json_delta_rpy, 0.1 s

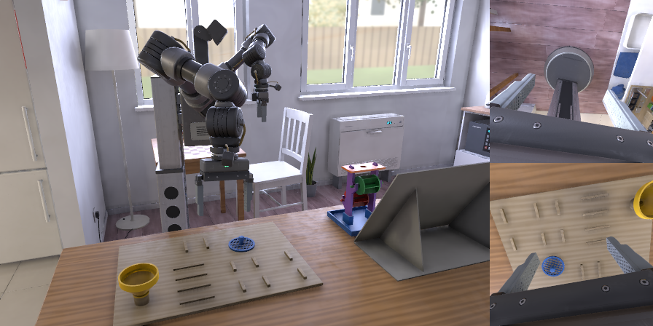R 73 -787 1022, -6 -16 -99, -97 -23 9, 108. L 313 45 1087, 0 0 -100, 0 -100 0, 110. Base. Camera 28 -1570 1384, 12 95 -30, 99 -13 -2

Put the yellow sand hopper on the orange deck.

{"right": {"position": {"x": -21.7, "y": -9.9, "z": -3.5}, "rotation": {"roll": -0.9, "pitch": -0.7, "yaw": -4.6}}}
